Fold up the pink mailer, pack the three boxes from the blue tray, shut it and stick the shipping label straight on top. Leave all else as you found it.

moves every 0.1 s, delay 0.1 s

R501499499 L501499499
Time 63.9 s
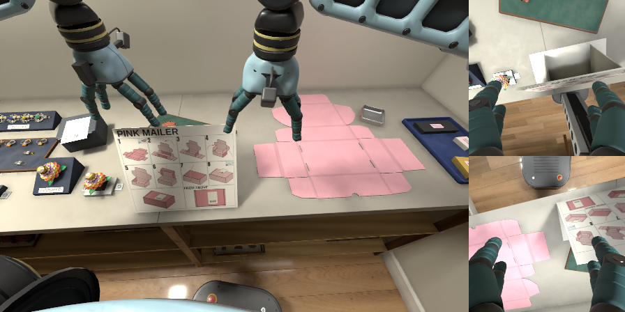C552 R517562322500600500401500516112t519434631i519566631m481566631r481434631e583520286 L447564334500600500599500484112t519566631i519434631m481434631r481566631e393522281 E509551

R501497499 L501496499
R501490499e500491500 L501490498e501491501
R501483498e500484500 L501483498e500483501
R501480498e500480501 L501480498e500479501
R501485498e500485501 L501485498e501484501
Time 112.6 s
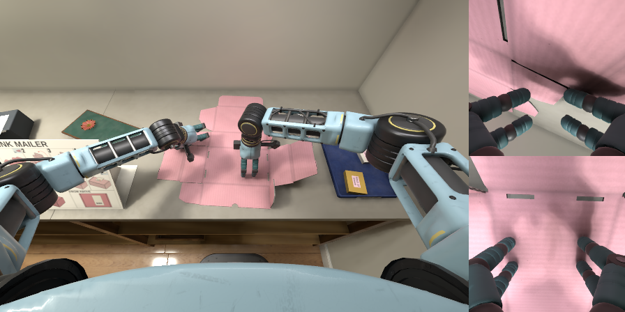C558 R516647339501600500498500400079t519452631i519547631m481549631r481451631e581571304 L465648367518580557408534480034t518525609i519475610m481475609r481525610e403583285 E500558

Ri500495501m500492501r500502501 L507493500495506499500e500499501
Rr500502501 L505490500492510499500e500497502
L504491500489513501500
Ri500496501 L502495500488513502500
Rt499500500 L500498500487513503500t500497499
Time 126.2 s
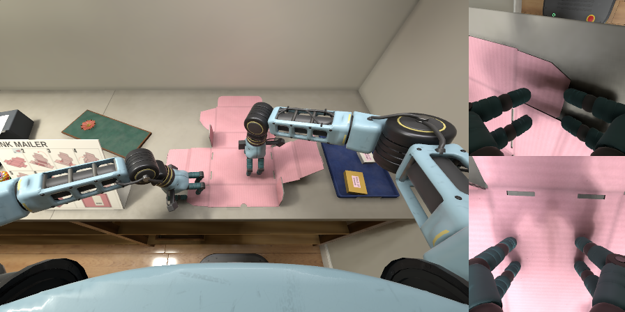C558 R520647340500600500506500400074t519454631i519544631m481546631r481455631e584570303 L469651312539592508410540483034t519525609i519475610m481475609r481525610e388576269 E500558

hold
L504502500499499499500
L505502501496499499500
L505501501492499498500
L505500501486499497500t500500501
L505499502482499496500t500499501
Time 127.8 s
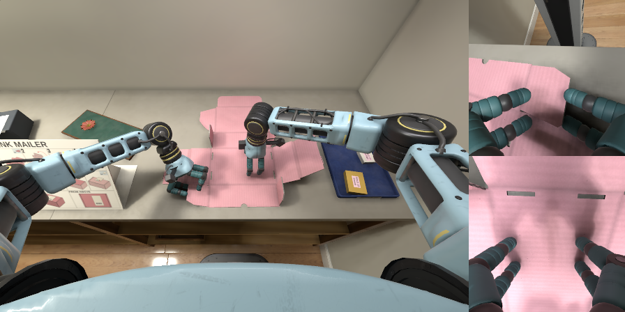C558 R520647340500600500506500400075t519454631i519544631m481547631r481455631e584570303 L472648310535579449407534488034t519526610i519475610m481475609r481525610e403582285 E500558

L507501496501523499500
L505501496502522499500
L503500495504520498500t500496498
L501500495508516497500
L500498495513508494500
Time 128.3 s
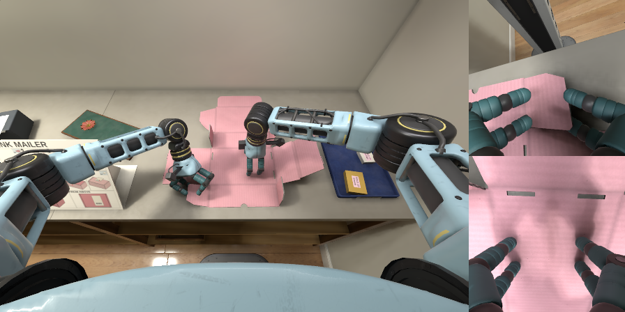C558 R520647339500600500506500400075t519454631i519544631m481547631r481455631e583570303 L472648308520581444408535517033t519524609i519475610m481475609r481526610e407581289 E500558

L500497495517501492500r500502502
L502495496518495492500r500501501
L505493497517490494500t500499500
L509491499515486496500t500501501r500499499
L513490501513483497500r500498498
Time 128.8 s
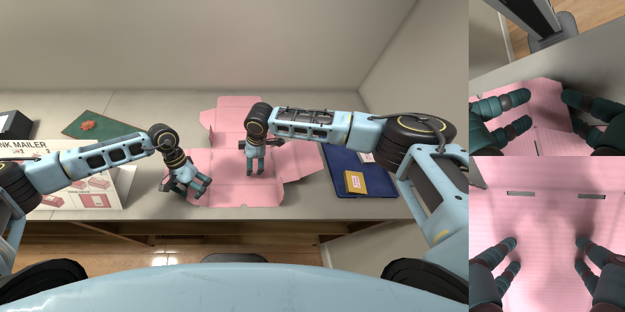C558 R520647339500600500506500400075t519454631i519545631m481547631r481455631e584570303 L472646307530590468411538524031t519522607i519475610m481475609r481529613e396578280 E500558

L517489502511480499500t500502502r500497497
L521488503508479500500r500496496
L531487505505480499500t500501503r500495495
L541488505502484498500e514506514
L549496505501489495500t500502503r500494494e522512518
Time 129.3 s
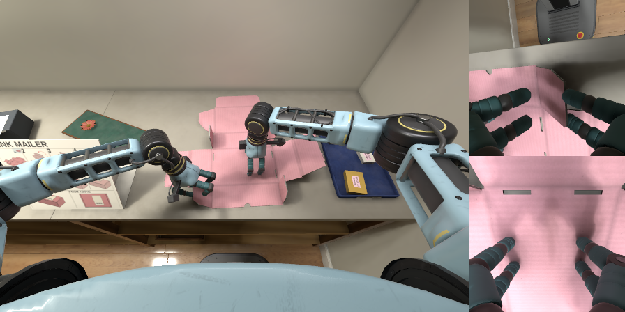C558 R521648340500600500506500400078t519451631i519546631m481547631r481452631e584570304 L483640309538592490407538500033t519524609i519475610m481475609r481526610e396578280 E500558

L550506503500495493500t500501502r500498498e525516517
L542518501501498493500t500501500
L533528499501499494500t500500499
L520524499501499496500
L509513500r500501501
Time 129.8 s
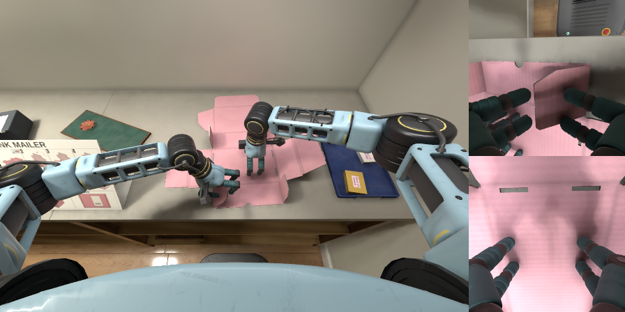C558 R520647339500600500506500400078t519451631i519546630m481548631r481453631e583570303 L499646310545589492411545495034t519525610i519475610m481475609r481524608e405586284 E500558

Lr500501502
hold
Lr500502502
hold
Lr500502502
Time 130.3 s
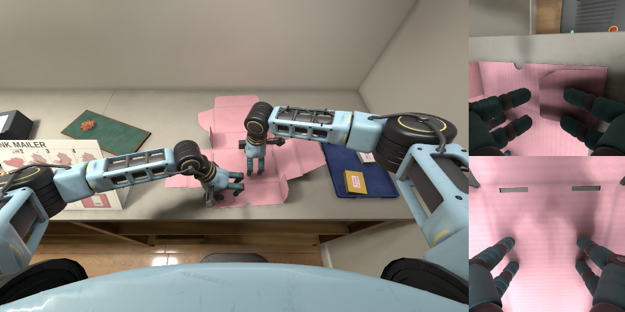C558 R520647339500600500506500400078t519451631i519546630m481548631r481453631e583570303 L500648310546588493411546495034t519525610i519475610m481475609r481524609e406586284 E500558

hold
hold
R500510498 L499490501500497505500t500496500i500504500m500505500r500496501
R500512498 L497481503502495510500r500495500
L492479506503495514500t500496499i500505499m500505500r500494499
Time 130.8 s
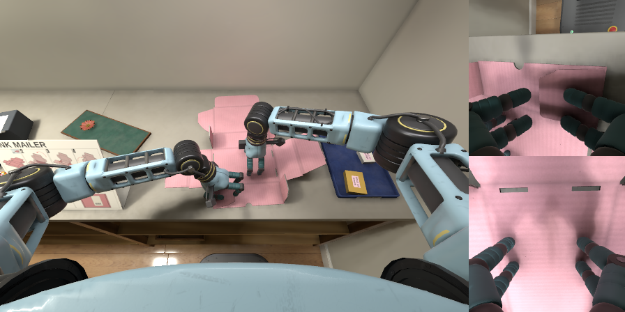C558 R520647340500600500506500400078t519451631i519546630m481548631r481453631e583570303 L500646310544590494410543493030t519523610i519477610m481477609r481523610e406585286 E500558

L486486509503498516500t500494500i500506500m500505500r500494499
L480494512503500518500t500495500i500505500m500505500r500494500
L477500513502500520500t500495500i500505500m500505500r500495500
L473507515501500523500t500495500i500505500m500505500r500495500
L471511515501500523500t500500499i500505500m500505500r500495500
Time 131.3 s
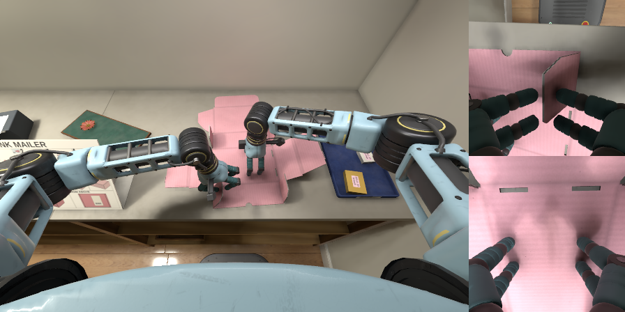C558 R520647340500600500506500400078t519451631i519546630m481548631r481453631e583570303 L492642315518598500402518492015t519516609i519484609m481484609r481515609e410581292 E500558

L479509511500500517500t500501500i500505500m500505500r500495500
L489505506t500502500i500505500m500505500r500495500
L497502502500500503500i500505500m500505500r500495500
Li500505500m500505500r500495500
Li500505500m500505500r500496500
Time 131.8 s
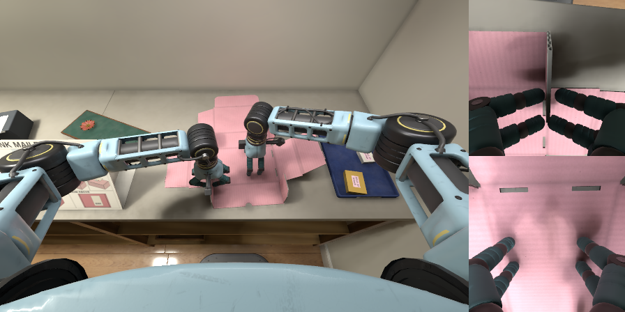C558 R520647340500600500506500400079t519452631i519546630m481548631r481453631e583570303 L485644318500600500400500492008t519516609i519492609m481492609r481507609e413580294 E500558

Lt500496498i500504497m500504497r500496497
Lt500495500i500502500m500503499r500498499
hold
Lt500500501i500501500m500502499r500498499
Lt500496497i500508494m500509493r500491493
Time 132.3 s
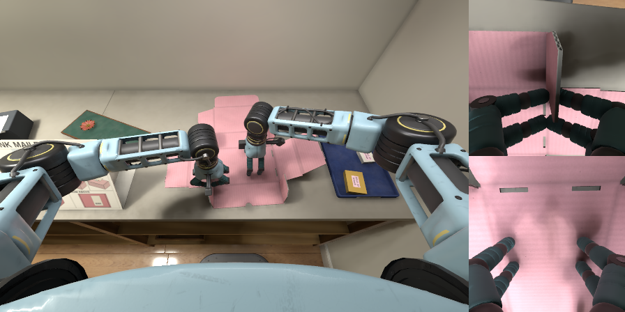C558 R520647340500600500506500400079t519452631i519546630m481548631r481453631e583570303 L485644318500600500400500492001t519512609i519495609m481493610r481506610e413580294 E500558

Lt500492492i500514487m500515486r500485486
Lt500489490i500516484m500517482r500482482
Lt500490492i500514487m500517484
L499499501i500514487
L499498506r500483484
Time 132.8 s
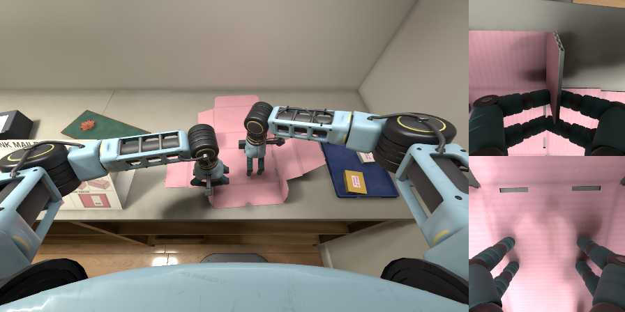C558 R520647340500600500506500400079t519452631i519546630m481548631r481453631e583570303 L485645318500600500400500492000t519511607i519498607m481495608r481504608e413580294 E500558

L499498511
L499499515
L498501517
L498504519
L498506518
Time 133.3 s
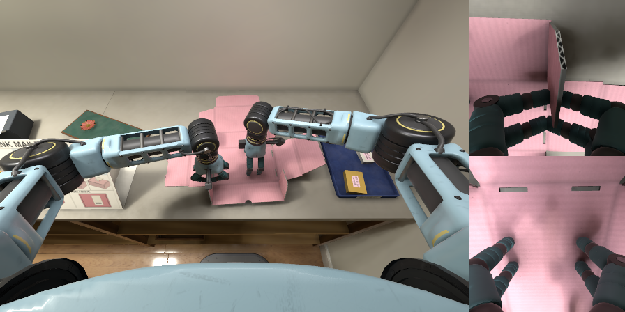C558 R520647340500600500505500400078t519451631i519545630m481547631r481452631e583570304 L484645323500600500400500493000t519511607i519498606m481495608r481504608e415580296 E500558

L498506514
L499505509
hold
hold
hold
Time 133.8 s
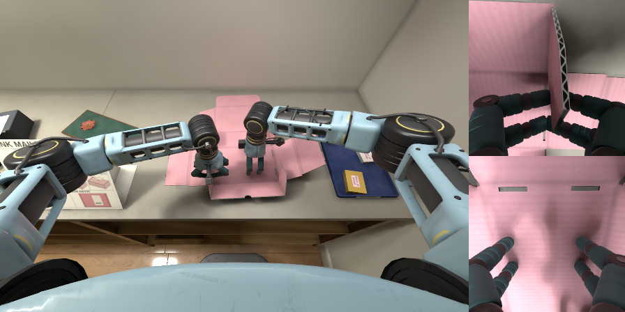C558 R519647340500600500505500400078t519450631i519545630m481546631r481451631e582570304 L484645326500600500400500492000t519511607i519499606m481495608r481504608e415580296 E500558

L498506510501502500500
L496509515
L496513519500502500500i500513489
L497516518
L497518516
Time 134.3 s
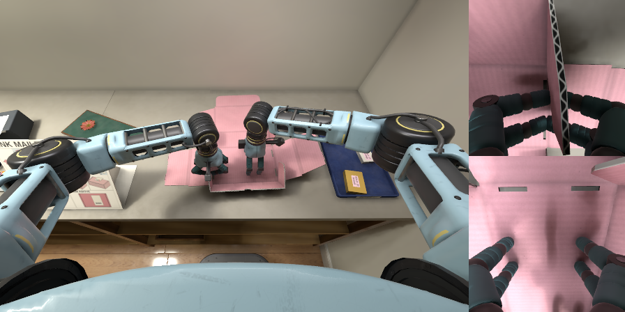C558 R519647340500600500505500400078t519450631i519545630m481546631r481451631e582570304 L484648331500600499400500494000t519511607i519498606m481495608r481504608e417580297 E500558

L498518512
L498516508e504501501
L498513505
L498510503
hold
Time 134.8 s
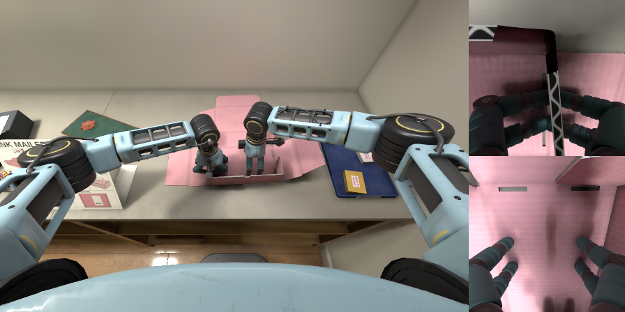C558 R519648340500600500505500400078t519450631i519545630m481546631r481451631e582570304 L483653333500600498400500494000t519511606i519499605m481495608r481504608e419581297 E500558

hold
hold
Rt499513499i500488498m500489500r500515500 Lt500495497i500507495m500509493r500490493
Rt499523498i500473495m500473498r500530497 Lt500500499i500500499m500501500r500500501
Rt500532495i500459489m500458492r500545491 Lt500502500i500498500m500498500r500502500
Rt500528493i500464486m500455490r500545488 Lt500504500i500496500m500496499r500504499
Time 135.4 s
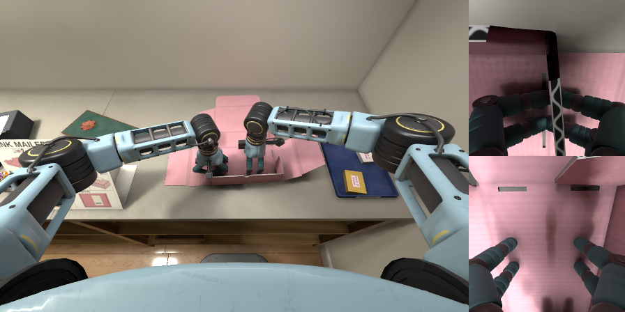C558 R519648340499600500506500400049t518465630i519529628m481543630r481461630e583570304 L483653334500600498400500495000t519512606i519497605m481494609r481505609e419581298 E500558

Rt500515493i500480489m500460490r500531488 Lt500508501i500487502m500490500r500512500
Rt500505493i500494490m500469487r500510489 Lt500509502i500485503m500490501
Rt500504482i500499479m500486471r500501476 Lt500508502i500489502m500489502r500512502
Rt500489489i500522494m500517488r500478491 Lt500508503i500494502m500490503r500510503
R500499500501500499500t500495494i500513500m500509493r500489496 L498507500t500507503i500496502m500491503r500509503
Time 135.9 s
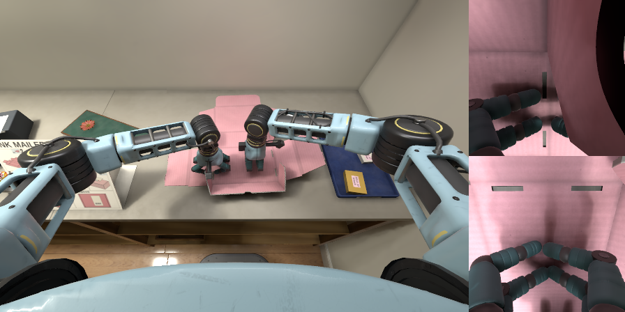C558 R520650339499600499506500400000t519488612i519503607m481507612r481494610e582571303 L483653333500600499400500495020t519520607i519484607m481485607r481515607e419581296 E500558

R500493500t500497499i500511504m500509500r500491502 L497510499t500502502i500499502m500498502r500502502
R500491500t500494499i500510501m500509500r500491500 L497512499t500497500i500504499m500505499r500495499
Lt500494498i500509496m500510496r500490496
R499502500m500507500r500493500 L500500500t500492496i500512493m500513493r500487493
Lt500493496
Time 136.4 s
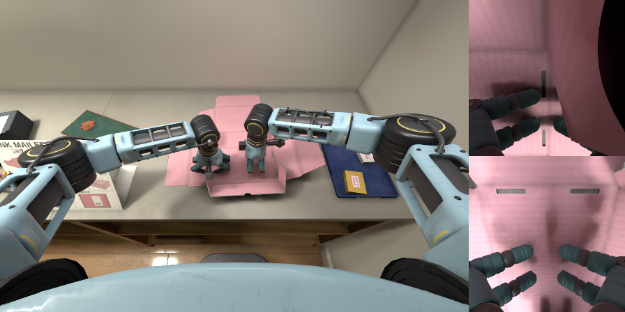C558 R520648339500600500506500400032t519475609i519524610m481524610r481476609e583570303 L483653333499600499400499495011t519517607i519491604m481490604r481510604e419581297 E500558

R500503500 Lt500492496i500504497m500505497r500495497
Li500501500m500501500r500499500
Li500499502
Lt500506504i500487508m500489507r500511507
hold
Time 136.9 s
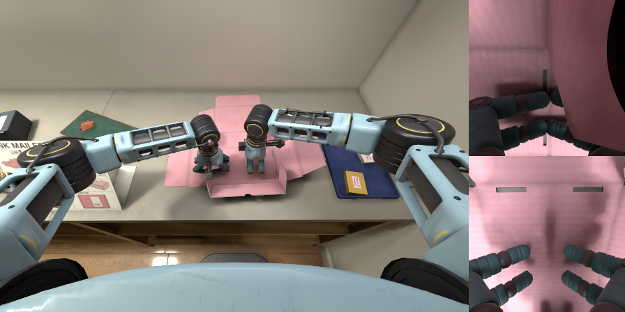C559 R520649338500600500506500400034t519475609i519525610m481525610r481475610e583570302 L483653333500600500400500495001t519511605i519494602m481493603r481507603e419581296 E500558

Lt500506503i500490505
R501500499 Lm500495502r500505502
R504489500 L499504498t500503501
R507475501 L499507497i500498501m500497501r500503501
R510465503 L498510496501500500500
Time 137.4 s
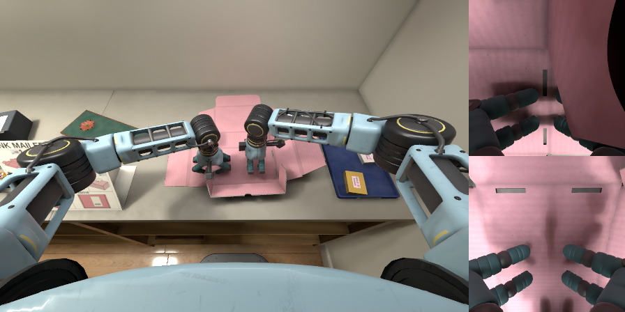C559 R520647339500600500506500400034t519475609i519525610m481525610r481475610e585569302 L484653333500600500400500495018t519517608i519483608m481484608r481516608e419581296 E500558

R512462504500501500500 L498513495t500503502m500497502r500504502
R512468507500511500500 L498514495t500503503i500497503
R512477511500523500500 Lm500496503r500504503
R512483515499531500500 Lt500503505i500497504r500504504
R512486517499535500500e503493500 Lm500496504r500505504
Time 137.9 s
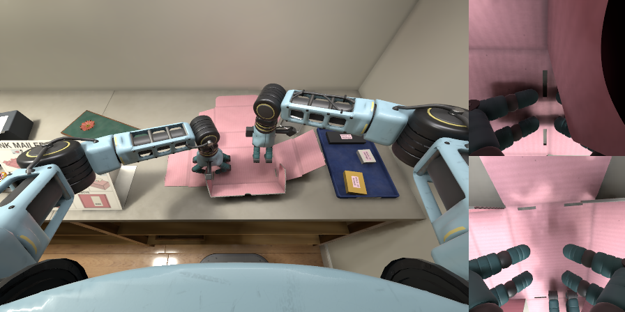C558 R526632343500600501483500401034t519475609i519525610m481525610r481475610e589564302 L483653333500600501400500495018t519517607i519483607m481483607r481516607e418581296 E500558

R512486517500536500500 Lt500504505m500495504
R512487517500537500500 Li500496505m500495505r500506505
R512489521502536501500 Lt499505506
R511493526503536502500
R510497532506535503500 Lt500505506i500496505m500494505r500507505
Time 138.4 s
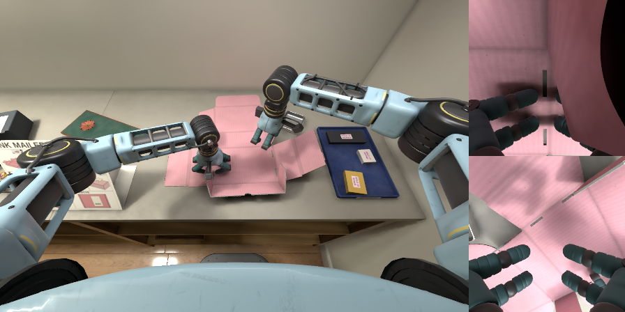C558 R531627351499600501436500423034t519475609i519525610m481525610r481475610e590562302 L483653333500600500400500495017t518516607i519483608m481483608r481517608e418581296 E500558

R509501538509534504500 Li500496505m500494505r500506505
R509503541511534505500 Lt502507507i500495506r500506505
R509504542511534505500e492502503 Lm500494505r500507505
R509504542511534505500e489502504 Lt500507507
R508504541512534505500e487502505 Li500494506r500507505
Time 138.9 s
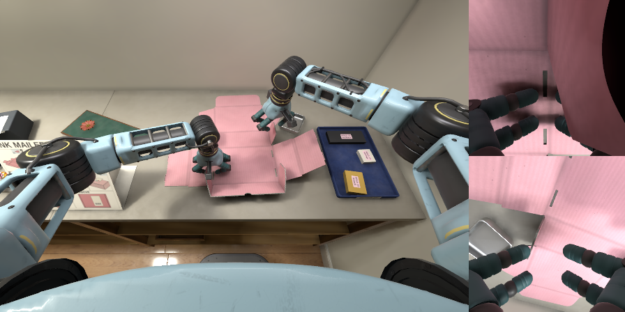C558 R536628369497599516405502468034t519475609i519525610m481525610r481475610e587563303 L483653333500600501400500495017t519517608i519483608m481483609r481517609e418581296 E500558

R506503530509525503500 Lt499508507m500493505
hold
Lt499509507i500493505r500507505
R499500501501500500500
hold
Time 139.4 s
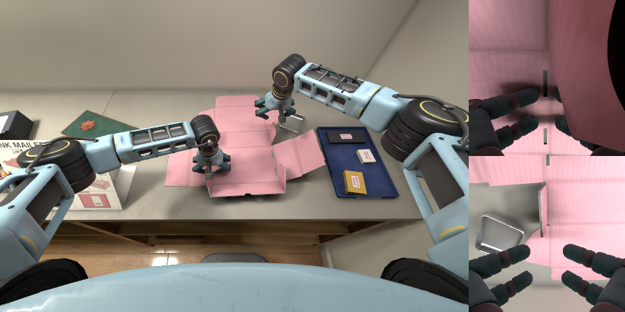C558 R538628379499597526400500495034t519475609i519525610m481525610r481475610e584564304 L483653333500600500400500495017t519517609i519484609m481483609r481518609e419581296 E500558

R499501501 Lt500509506i500492505
R499508501 Lt500510506
R499516501
R499522502 Li500491505
R499524503
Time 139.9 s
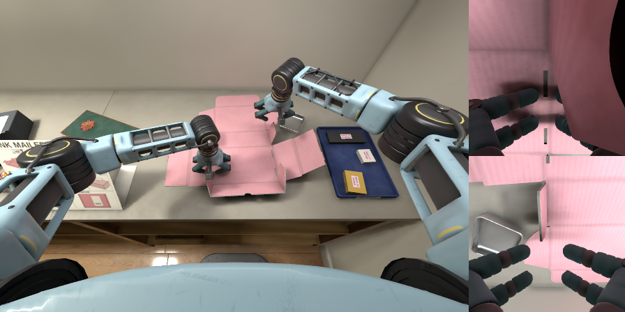C558 R538634379498597526400500495034t519475609i519525610m481525610r481475610e583566304 L483653333500600501400500495018t518517609i519483609m481483609r481518609e418581296 E500558

R499525502 Lm500493504
R499523502 Lt500511506i500490505
R500517502501500500500
Lm500492504
R499503500
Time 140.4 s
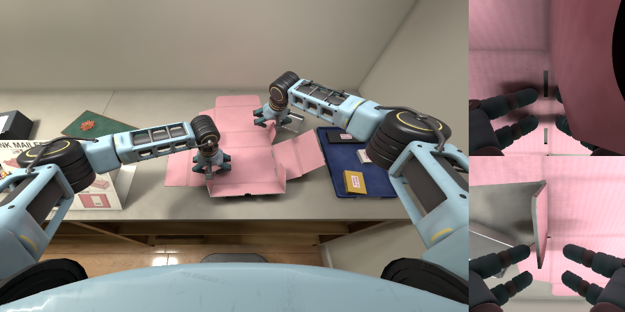C558 R538642380498596526400500495034t519475609i519525610m481525610r481475610e580570304 L484653333500600501400500495019t519517609i519482609m481482609r481518609e418581296 E500558

Lt500511507
hold
Lr500506505
Lm500494505
R499497495497499500500 L497515497
R499488482490499499500 L497512497
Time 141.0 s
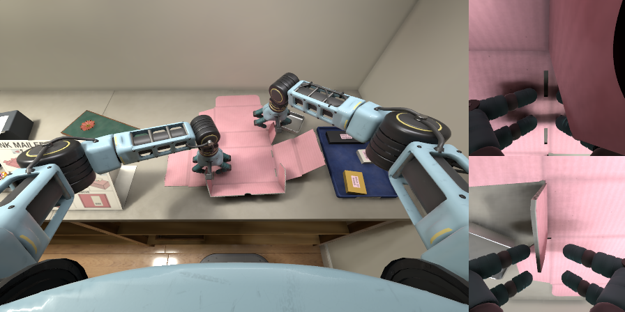C558 R538641379498597524400500494034t519475609i519525610m481525610r481475610e580570304 L484653333500600501400500495020t518518609i519481609m481481609r481518609e418581296 E500558

R499480468483500499500 L497510497
R498476460480500499500 L497508498i500492505m500495504
R495476455482500499500e512489499 L497507499500499500500i500493505r500505504
R488481449488500499500e519490495 L497507501i500494504
R483486443 L497508503i500496503m500497502
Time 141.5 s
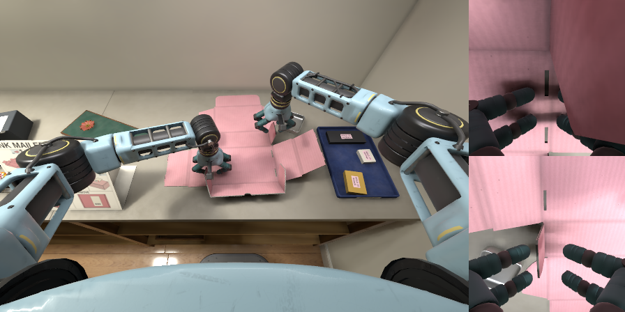C558 R535632359500600502400500494034t519475609i519525609m481525610r481475610e586565303 L484652333500600501400500494025t518520611i519479611m481480611r481520611e418580296 E500558

R480489440 L496508505t500508504r500503502
R480492440 L496509507i500498502m500498500r500502501
R481497440 L496509507t500506503m500499500
R484501439 Lt500504502i500500501r500501500
R486504438 L497510502t500503502m500501499r500500499
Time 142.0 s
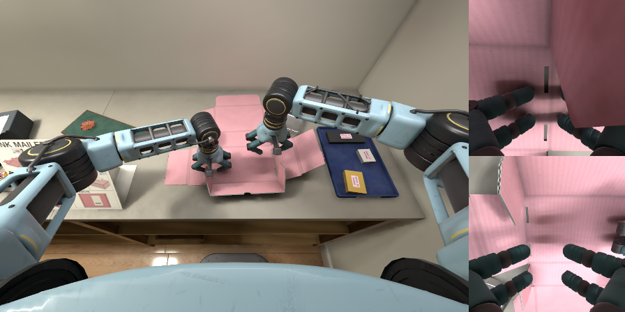C558 R528629334500600502400500494034t519475609i519525609m481525610r481475610e595566299 L483652335500600500400500494028t519523611i519478611m481479611r481521611e419580297 E500558

R488505437e509504493 L497510502t500502502i500501500m500502499r500499499
R488507437 L497511502t499501502
R491512439 Lt498500502i500502500m500503499r500498499
R494522442 Lt498499503i500502500
R498531451 Li500503501
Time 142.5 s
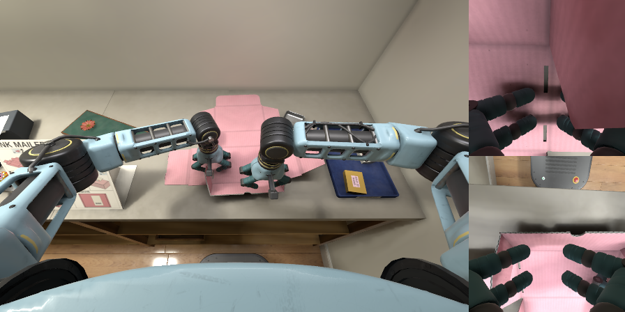C558 R524635304500600501400500494034t519475609i519525609m481525610r481475610e599570296 L483652336500600500400500494024t517520609i519480610m481482610r481519610e420581297 E500558

R499538467 Lt501499503r500499500
R500536484
R500524500 Lt502500503i500502500
R499509511
R499497518 Lt500500503i500501501
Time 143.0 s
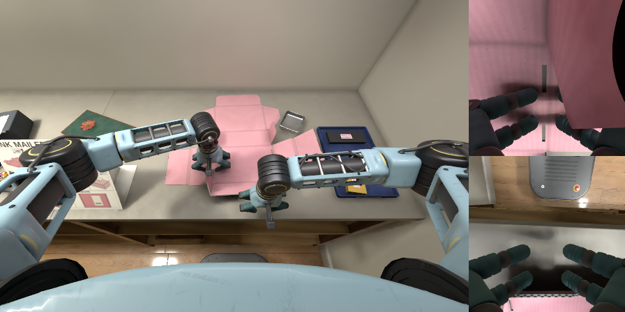C558 R524646299500600500400500494034t519475609i519525609m481525610r481475610e598576293 L483652336500600500400500494020t519519609i519483609m481482609r481518609e420581297 E500558

R499491522
R498490525 Lt499500503
R498493527 Li500499501r500500499
R498496528e493492508 Lm500499500
R498497525
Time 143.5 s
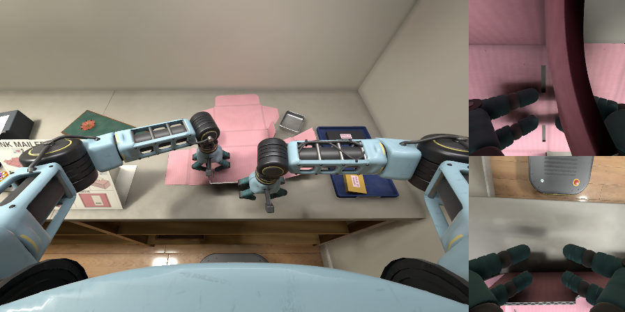C558 R523642310500600501400500494034t519475609i519525609m481525609r481475609e597573295 L483652336500600500400500494018t517517609i519483609m481482609r481518609e420581297 E500558

R499498517 Li500498501r500500501
Lt502502504r500500501
hold
hold
R500501503r500501500 L501505498t499503504i500498501
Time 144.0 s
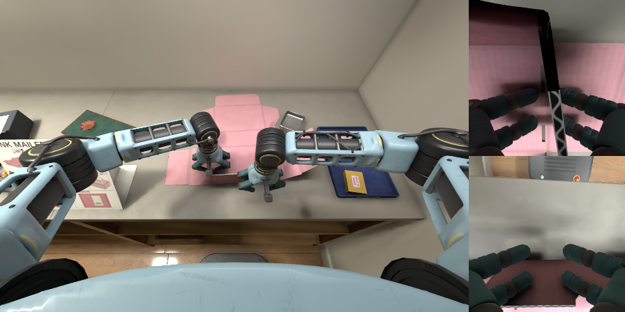C558 R523642313500600501400500494034t519475609i519525609m481525609r481475610e596572296 L483653336500600500400500494017t521516608i519483609m481482609r481518609e420581297 E500558

R500501505m500500501 L501502496t498504504
R500500505500499500500 L501501490t498504504
R500500503 L501501483t499504504
L501502479i500501500
L501504479t500503502
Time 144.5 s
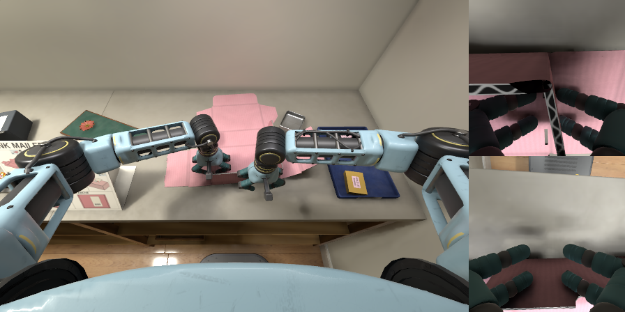C559 R523642314499600501400499493034t519475609i519525609m481525610r481476610e596572296 L483652330500600501400500494021t519518611i519482610m481482609r481518609e417581295 E500558

Rr500499500 L500509484500499500500
R500497499 L500513491
R501481496m500501500 L499513495t499503502
R502465496
R505463513 L499512496
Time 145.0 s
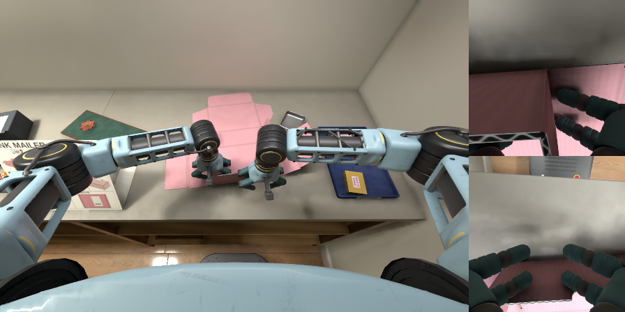C558 R523636313499600501400499493034t519475609i519525609m481525610r481475610e597570296 L484653328500600500400500493019t517518609i519483609m481482609r481518609e417581295 E500558

R509471535 Lt501503503i500499500
R512481553 Lm500500501
R514486561
R517492563 Lt501503504
R518496564 Li500499501
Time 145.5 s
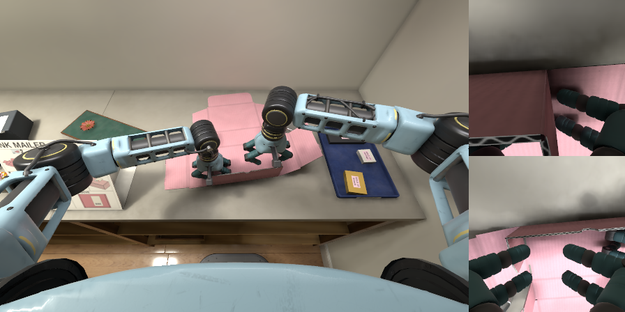C558 R529627335499600500400499493034t519475609i519525609m481525610r481475610e596565299 L484653328500600500400500493020t518518609i519482609m481482609r481518609e417581295 E500558

R519499563e482494511
R518501563503500500500e479494512
R514504564510500500500 Lm500500501
R509508564516500500500
R506510564520500501500
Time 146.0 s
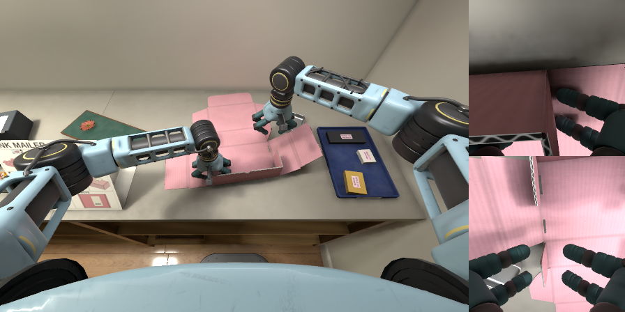C558 R536628364499600508400499493034t519475609i519525609m481525610r481475610e587563303 L484653328500600500400500493020t519518609i519482609m481482609r481518609e417581295 E500558

R506510560520500501500 Li500499501
R504507541515500500500 Lt499504504
R502503520
Lm500500502
R500501501
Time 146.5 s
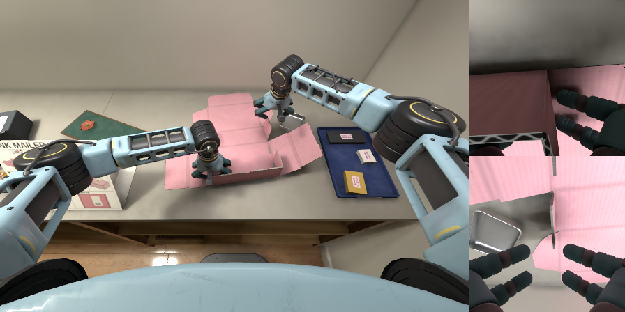C558 R538630381498597526400500493034t519475609i519525609m481525610r481475610e581565305 L484653328500600500400499493019t516517609i519482609m481483609r481518609e417581295 E500558

Li500499501
R498502501
R493506505500497500500 Lr500500501
R487511510500494501500 Lt502505505
R486516510500493501500 Lm500499501
